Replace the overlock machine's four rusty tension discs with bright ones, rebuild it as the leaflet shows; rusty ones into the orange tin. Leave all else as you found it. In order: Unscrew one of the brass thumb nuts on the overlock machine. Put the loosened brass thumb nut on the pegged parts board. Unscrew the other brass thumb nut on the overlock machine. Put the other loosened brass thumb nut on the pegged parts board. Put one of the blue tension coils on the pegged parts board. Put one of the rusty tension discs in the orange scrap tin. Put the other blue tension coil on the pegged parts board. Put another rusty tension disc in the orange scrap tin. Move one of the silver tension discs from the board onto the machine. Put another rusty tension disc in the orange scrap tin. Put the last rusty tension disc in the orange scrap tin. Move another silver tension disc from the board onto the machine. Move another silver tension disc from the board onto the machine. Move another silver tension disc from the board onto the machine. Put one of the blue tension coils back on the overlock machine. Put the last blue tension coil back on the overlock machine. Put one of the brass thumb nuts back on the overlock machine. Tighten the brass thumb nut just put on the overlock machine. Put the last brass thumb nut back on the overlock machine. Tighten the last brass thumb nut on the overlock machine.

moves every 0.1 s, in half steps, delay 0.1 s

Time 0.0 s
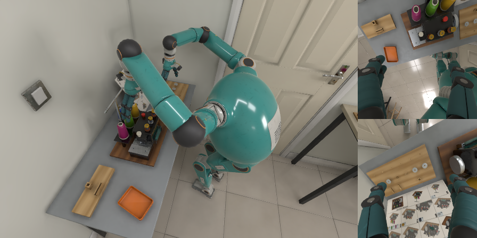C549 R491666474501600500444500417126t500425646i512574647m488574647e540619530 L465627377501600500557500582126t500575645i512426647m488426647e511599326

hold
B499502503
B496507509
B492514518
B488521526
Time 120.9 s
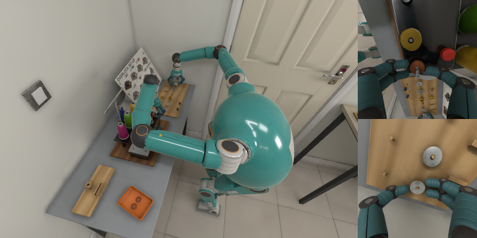C549 R500724540500600500402500479030t500476629i512523631m488523631e571645526 L471691425500600500409500541030t500524629i512477630m488477630e471641350

hold
Rt500506500i500495499m500495499 Lt500495500i500505500m500505500
hold
Rt500505500i500495500m500495500 Li500505500m500505500
Rt500498500i500495500m500495500 Lt500497500i500505500m500505500
Ri500499500m500500501 Lt500503500i500505500m500505500
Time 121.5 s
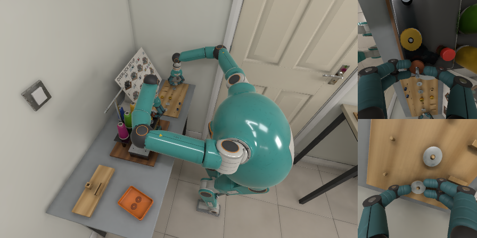C549 R500724540500600500402500479021t500480630i512518631m488519631e571645526 L471691425500600500409500541021t500520629i512482630m488482630e471641350

Rt500501499i500499499m500499499 Lt500502500i500501500m500500501
Rt500504498 Lt500498499i500501499m500501499
R499500502500498500500t500505498i500498499m500497499 Lt500496499i500501499m500501499
Rt500503499 Lt500495499i500503499m500503499
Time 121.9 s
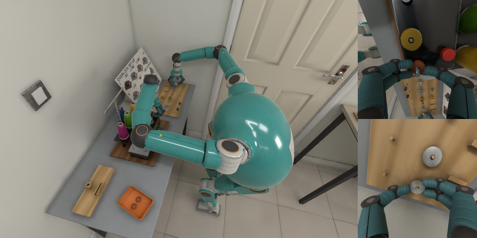C549 R500724540500600500402500478020t500480629i512518630m488518630e571645526 L471691425500600500409500541020t500521629i512484630m488484631e471641350

Ri500497499 L500500500500498500500
R500498500 L500498500
R500492500 L500492500
R500484500t500503499 L500482500
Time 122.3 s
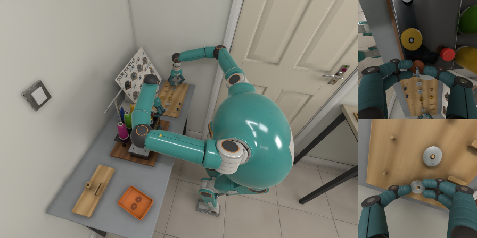C549 R500723540500600500403500478019t500480629i512517630m488517630e571644526 L471690425500600500408500540019t500520630i512484631m488484631e471640350

R499474497500498500500 L500474500
R498460490500488500500 L500470500t500495497i500505498m500504498
R494448480500476500500 L500466500t500494497m500505498
R488438456498462499500 L500462500
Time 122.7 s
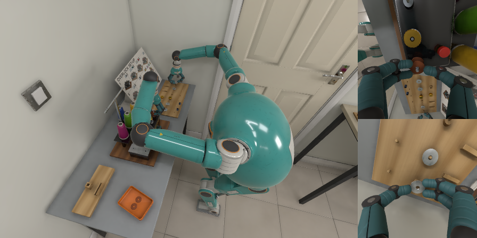C549 R500716539500600500404500471019t500480629i512517630m488517630e572641526 L471685425500600500408500540019t500520630i512484631m488484631e471637351

R482432436498454499500 L500464496t500492496i500506498m500506498
R480428426500452500500e494474495 L499468475
R481426424500450500500 L496474449498502499500
R480426422498450499500 L492484421
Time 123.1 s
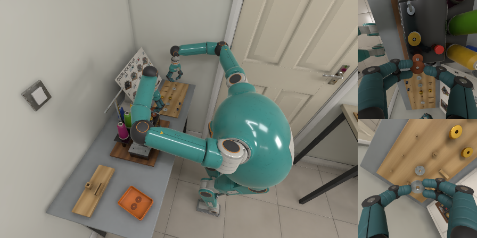C549 R497703527500600500417500445019t500480629i512517630m488517630e571638526 L471678423500600500408500540019t500520630i512484631m488484631e471634349

R479430419499450497500 L490496402500502500500e493494403
R476436417501450498500 L489500395500502500500
R475442413500450500500 L490500393
R475450408498450499500 L490500391498504499500
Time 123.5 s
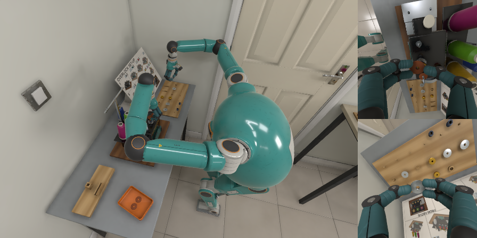C549 R492686507500600501448500415019t500481629i512517630m488517630e563635524 L469676400500600500409500542019t500520630i512484631m488484631e471633323

R474458406498452499500 L490500393
R474466401498452499500 L490502393
R475472399500450500500e435494473 L490504393500502500500
R473480398500450500500e432492467 L490512393500504500500
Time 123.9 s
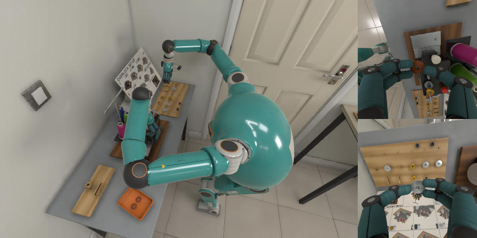C549 R487678489500600500478500402019t500481629i512517630m488517630e553635520 L467676379499600500410500543019t500520630i512484631m488484631e475633306

R473486396500450500500e428496461 L490520393
R473494396498450499500 L490530397498502499500
R473494396498450499500 L491534400498502499500
R474498397500452500500 L491544404498502499500
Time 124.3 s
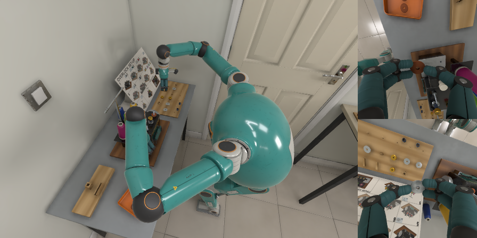C549 R482675466500600500517500401019t500481629i512517630m488517630e538634512 L465680356500600500411500545019t500520630i512484631m488484631e487633285

R474500397500452500500e434496439 L491554409500504500500
R474502397500450500500e442480436 L491562413
R473502396499450502500e444480431 L492568416500502500500
R473502398499452502500e443492424 L493572423
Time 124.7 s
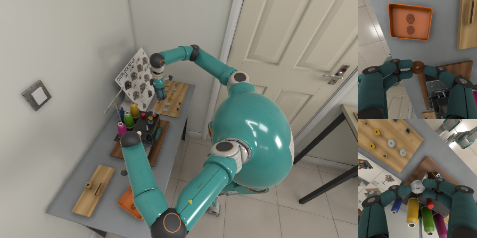C549 R476675440500600500556500417019t500481629i512517630m488517630e520632495 L463694333500600500412500547019t500520630i512484631m488484631e504631269

R473500396499452502500e446500418 L493570428497502501500
R473500396500450500500e452498415 L494556444
R473500396500450500500 L496538462499502502500
R475502399499450502500 L501520480
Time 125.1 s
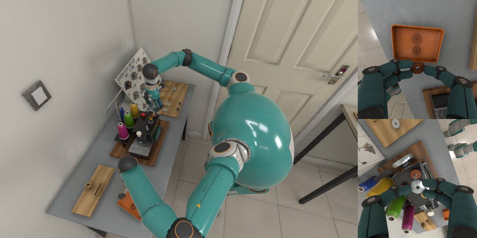C549 R470675420500600500580500440019t500481629i512517630m488517630e512632480 L461706321500600500412500548019t500520630i512484631m488484631e509630266

R476500406499452502500
R480500426499460502500 L500500500
R488502447499468502500
R492500474499482502500
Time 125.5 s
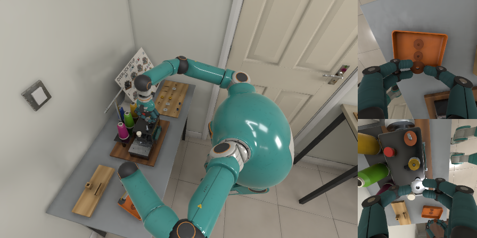C549 R465675399500600500596500474019t500481629i512517630m488517630e505632459 L461709318500600499413500549019t500520630i512484631m488484631e510629265

R497500492
hold
hold
R500512504 L501522503502502501500
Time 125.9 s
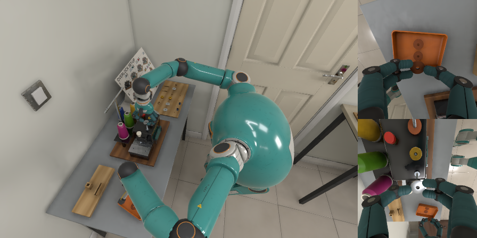C549 R465675396500600499598500479019t500481629i512517630m488517630e505632458 L461709318500600499413500549019t500520630i512484631m488484631e510629265

R499524506 L500548504
R499530506 L501566503501504498500t500491495i500506497m500505498
R498530504 L500568500
R499526502 L500552500
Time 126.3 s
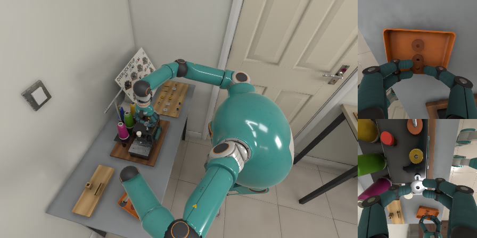C549 R464681398500600499598500478019t500481629i512517630m488517630e504636460 L462721319500600500414500551019t500520630i512484631m488484631e507634266

R500520500 L500528500
R502522501e499504502 L500514500
R502528501 L500508500
R500530500 L500504500
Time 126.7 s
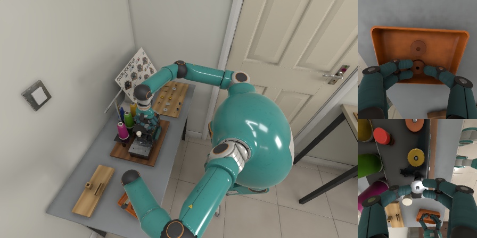C549 R465686398500600499598500478019t500481629i512517630m488517630e504637461 L461726319500600500414500551019t500520630i512484631m488484631e506636267

R500530500
R500520500
R500510500
R500504500503500499500i500497499m500497498
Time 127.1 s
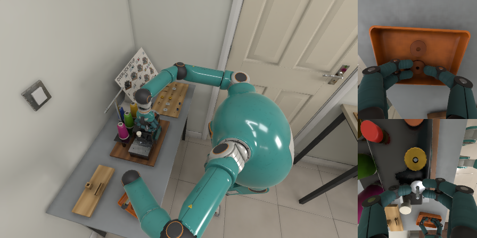C549 R465691398500600499598500478019t500481629i512517630m488517630e504640461 L462726319500600500414500551019t500520630i512484631m488484631e506636267

hold
R500500500500500500500
hold
Rt500502499i500498499m500498499 Lt500493496i500504498m500504499
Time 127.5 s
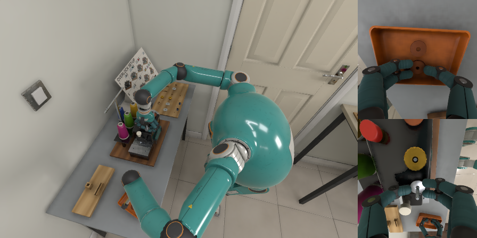C549 R465691398500600500598500478019t500480629i512517630m488517630e504640461 L462726319500600500414500551019t500520630i512484631m488484631e506636267

Rt500501500i500499500m500499500 Lt500498499i500502500m500501500
Rt500499500i500501500m500501500 Lt500501500i500499500m500499500
Rt500498500i500502500m500502500 Lt500503500i500498500m500498500
Rt500496500i500504500m500504500 L500498500t500504500i500496500m500496500
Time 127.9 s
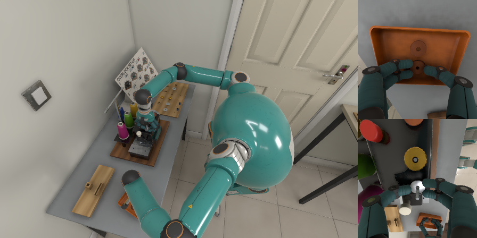C549 R465691398500600500598500478020t500480629i512517630m488517630e504640461 L462726319500600500414500551021t500521630i512483631m488483631e506636267

R500492500t500495500i500505500m500505500 L500492500t500505500i500494500m500494500
R500482500t500497500 L500484500t500503499m500494499
R500468500t500499500i500503500 L500468500t500501499i500497499m500496499
R500454500 L501454503
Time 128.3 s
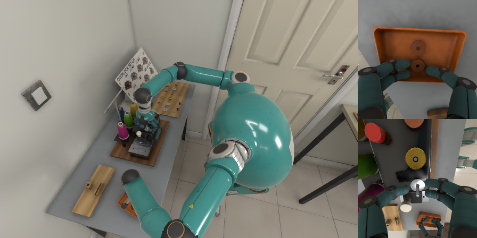C549 R465689398500600500598500478029t500476629i512522630m488522630e504639460 L462723319500600500414500551030t500525630i512478631m488478631e506635267

R500442500m500501500 L502438514t500499500
R502440505 L503428530500498500500
R509454536500502500500 L503420548
R518474569e519484567 L506418565501498498500
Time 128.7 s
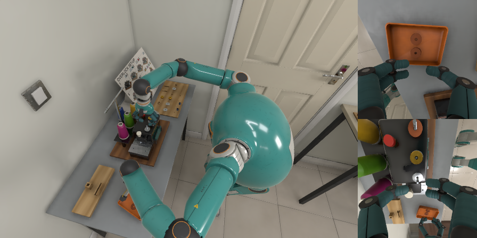C549 R465676401500600500598500478030t500476629i512523630m488523630e505633462 L462707325499600500413499550030t500524630i512477630m488477631e507632267

R525490592500504500500 L507416572501496498500e466496524
R527498602501504498500 L506416574
R527502604499504497500 L507422581500498500500
R527502604498506499500 L508436588501498498500
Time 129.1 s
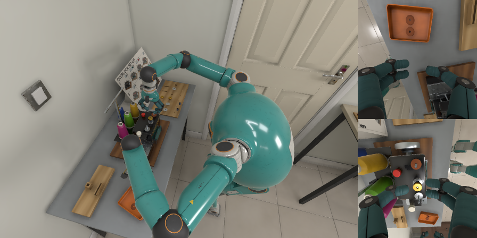C549 R471674422500600500597500475030t500476629i512523630m488523630e512633482 L464689341500600500412500548030t500524630i512477630m488477631e497632274

R527500604500506500500 L508446595501496498500
R527500604501504498500 L511456601
R527502604501504498500e557498570 L511468605500498500500
R528502602501506498500e562494565 L510476607500498500500
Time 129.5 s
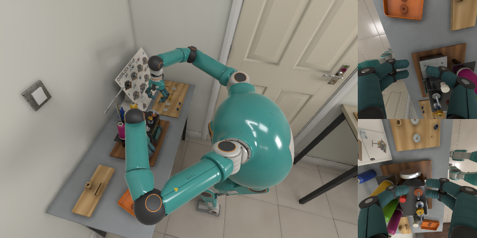C549 R477675445500600500596500472030t500476629i512523630m488523630e524634500 L466679363500600501411500546030t500524630i512477630m488477631e483634291

R528502602501506498500 L509484611500496500500e448496604
R527504604500504500500 L511492612
R527508604500504500500 L511496612502498501500
R528518602501506498500 L511502610
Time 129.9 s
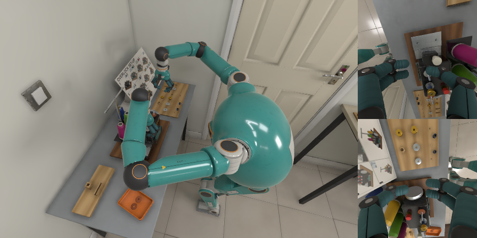C549 R483676468500600500595500468030t500476629i512523630m488523630e540634513 L468676387500600500410500544030t500524630i512477630m488477631e472634314

R526522599 L510504609500498500500
R524530598502504501500 L510504607500496500500
R525540596502506501500 L510502607
R526548593500506500500 L510502603502498501500
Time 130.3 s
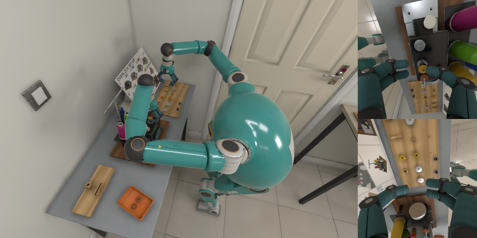C549 R488682489500600500593500464030t500476629i512523630m488523630e554636521 L470677411501600500410501543030t500524630i512477630m488477631e470634338

R524556589500506500500 L509502582
R524562585 L506502556502498501500
R522566579502504501500e540506510 L502500528
R521570577502506501500e536504508
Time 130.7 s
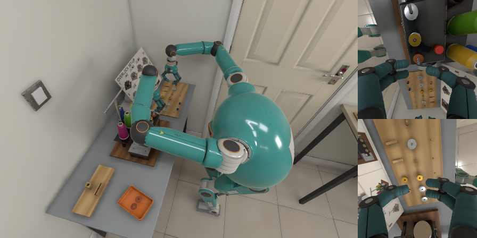C549 R493696508500600500592500461030t500476629i512523630m488523630e566638525 L471677424500600500409500541030t500524630i512477630m488477631e472634351

R520570574500506500500 L500500500
R520566569500504500500
R515552556502504501500
R510536538
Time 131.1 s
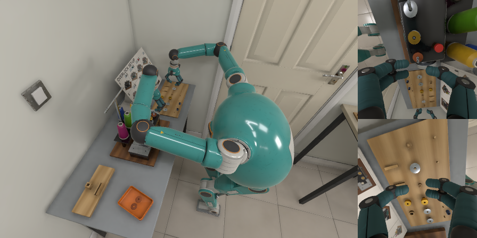C549 R496710523500600500590500457030t500476629i512523630m488523630e570640526 L471677425500600501409500541030t500524630i512477630m488477631e471634351

R507520519
hold
hold
hold
R496512498 L497520501
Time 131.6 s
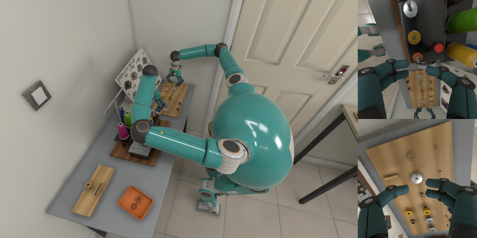C549 R497712525500600500590500457030t500476629i512523630m488523630e571641526 L471677424500600501409500541030t500524630i512477630m488477631e471634351

R496526498 L497540501
R498538499 L499554502
R499542502 L499556502
R500536500 L500544500
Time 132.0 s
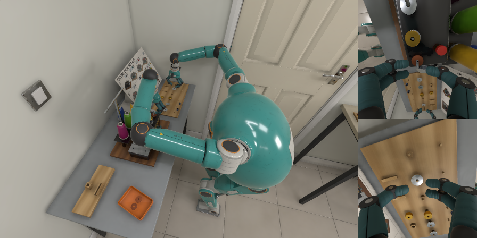C549 R497718525500600500590500457030t500476629i512523630m488523630e570644526 L471686425500600500409500541030t500524630i512477630m488477631e471640350

R498524499 L502526501
R500514500 L500516500499500502500
R500508500 L500510500
R500504500
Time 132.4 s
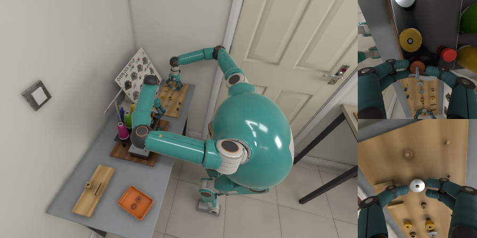C549 R497723525500600500590500457030t500476629i512523630m488523630e569646526 L471692425500600500409500541030t500524630i512477630m488477631e471642350

hold
hold
Rt500505500i500496500m500496500 Lt500496500i500504500m500504500
Ri500495500m500495500 Lt500495500i500505500m500505500
R501500503t500505500i500495500m500495500 Li500505500m500505500
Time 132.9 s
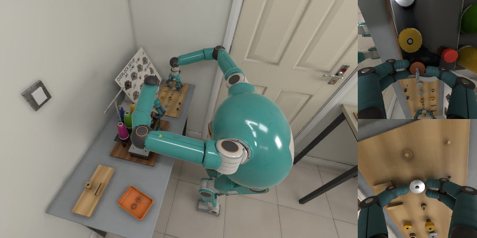C549 R497724525500600500590500457026t500478629i512521630m488521630e569646526 L471692425500600500409500541026t500522630i512479630m488478631e471642350

Rt500503500i500495500m500495500 Lt500499500i500505500m500505500
Rt500497500i500495500m500495500 L502500501t500502500i500501500m500505500
Rt500499500i500499500m500499500 Lt500500499i500501499m500501499
Rt500502498i500499499m500499499 L499500502t500496497i500502498m500501498
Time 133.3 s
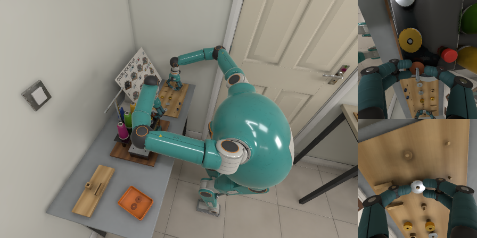C549 R497723525500600500590500457020t500479630i512516631m488516631e569646526 L471692425500600500409500541022t500522630i512482631m488483631e471642350

Lt500494497i500504498m500502498
Rt500505498i500498499m500498499 L500500500500498500500t500497499i500502500m500501500
Rt500504499 Lt500498500i500502500m500502500
R500498500 L500498500i500502500
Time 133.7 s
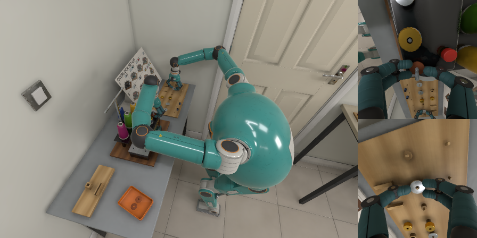C549 R497724525500600500590500457020t500480629i512517630m488517630e569646526 L471692425500600500409500541020t500520629i512483630m488483630e471642350

R500492500t500504499i500497499m500497499 L500492500
R500482500t500505498i500496499m500496499 L500484500t500497499i500503499
R499472497 L500474500m500502499
R497460492t500506497i500495498m500495498 L500468500
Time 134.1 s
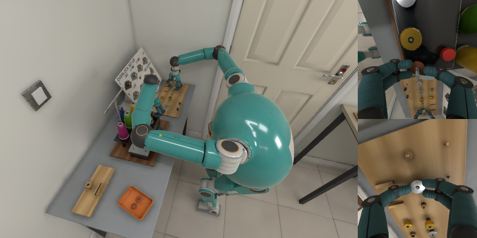C549 R497721525500600500590500457019t500480629i512517631m488517631e570644526 L471689425500600500409500541019t500520629i512484630m488483630e471640350

R496450485 L500466500t500497499e503476504
R491436467498498499500t500507497i500494498m500494498 L500464500e504472502
R485422448 L499464497
R482418440 L498462481
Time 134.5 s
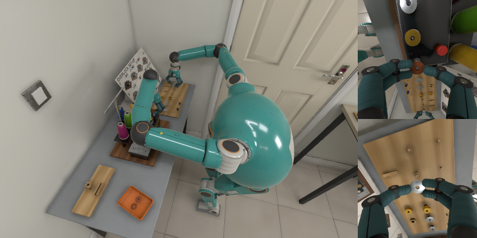C549 R495708520500600500591500458019t500480630i512516631m488516631e569640526 L471682425499600500409499541019t500520629i512484630m488483630e471635351

R481418438 L496464458498502499500
R481420433 L490476429
R480426431 L487492407500502500500
R477434423e456480485 L486500396501502498500e493504441
